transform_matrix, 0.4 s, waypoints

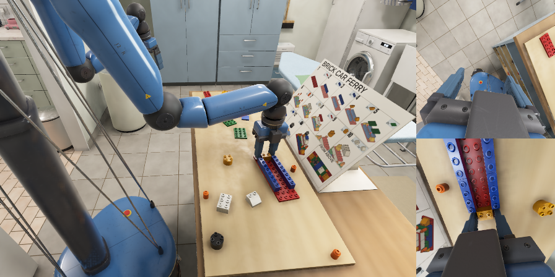R 513 -362 37, 0 0 -100, -93 37 0, 40. L 413 304 160, 21 6 -98, 34 -94 2, 94. Base. Camera 27 -714 531, 46 65 -61, 82 -57 2
right matrix: -0.369 -0.929 0.002 0.513 -0.929 0.369 -0.002 -0.362 0.001 -0.002 -1.000 0.037; gripper: 0.040
left matrix: 0.916 0.345 0.205 0.413 0.341 -0.938 0.055 0.304 0.212 0.019 -0.977 0.160; gripper: 0.094
base: 0.000 0.000 0.000

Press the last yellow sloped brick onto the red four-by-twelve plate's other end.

right matrix: -0.369 -0.929 0.002 0.512 -0.929 0.369 -0.003 -0.362 0.002 -0.003 -1.000 0.071
left matrix: 0.916 0.345 0.205 0.413 0.341 -0.938 0.055 0.304 0.212 0.020 -0.977 0.160
